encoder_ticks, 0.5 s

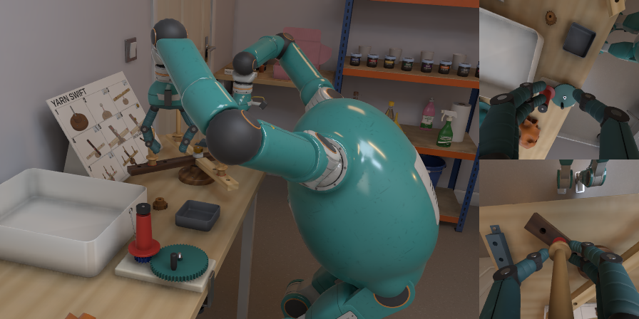R joints 146 81 -90 135 119 -83 -7, 347 -160 115, 0 1 -100, 2 100 1, 28, tips 0 -23 145, 12 22 147, -12 21 147. L joints 155 98 -88 110 -57 112 -112, 392 318 246, 0 1 -100, -95 -31 0, 40, tips 0 30 146, 12 -28 146, -12 -28 147. Torso joints 355. Base. Camera 22 1222 617, 21 -90 -38, -97 -25 6
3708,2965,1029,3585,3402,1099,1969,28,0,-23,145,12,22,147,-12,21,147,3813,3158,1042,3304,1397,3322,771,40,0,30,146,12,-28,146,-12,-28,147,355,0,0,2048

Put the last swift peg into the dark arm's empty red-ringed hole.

3693,2960,1024,3598,3383,1115,1980,13,0,-13,142,12,13,144,-12,15,145,3813,3157,1042,3304,1397,3322,771,40,0,30,146,12,-28,146,-12,-27,147,355,0,0,2048
